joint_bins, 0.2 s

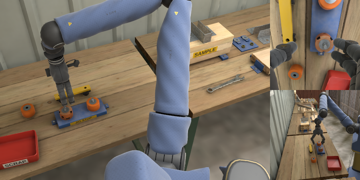R joints -1 134 7 122 -67 38 8, 531 -515 127, 0 -1 -100, -58 81 -1, 74, tips 0 -49 176, 15 48 178, -15 48 178. Torso joints 458. Base. Camera 63 290 1035, 14 -69 -71, -98 -20 0

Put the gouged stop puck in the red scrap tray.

121 124 134 139 134 119 143 125 128 128 128 128 128 128 128 128 128 128 128 128 128
